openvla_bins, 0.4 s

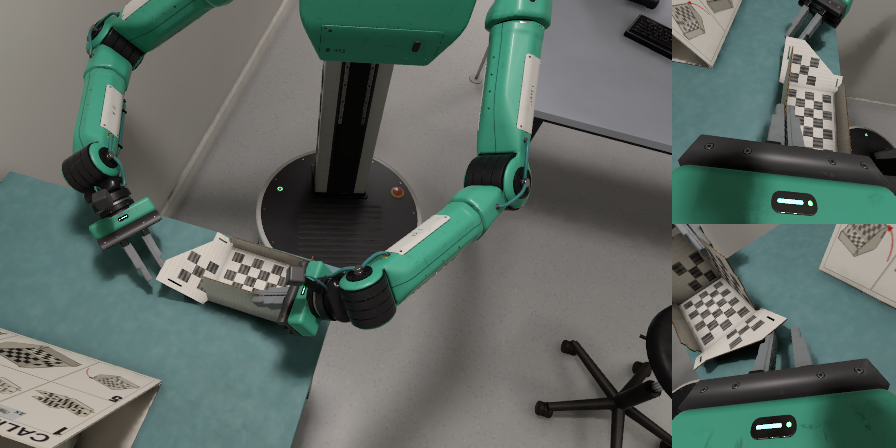R -327 83 905, 48 87 15, -78 49 -38, 20. L -125 126 846, -82 9 56, 28 -80 54, 1. Camera 879, 9 -53 -84

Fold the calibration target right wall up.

158 124 106 128 128 128 47 127 130 132 128 131 126 0
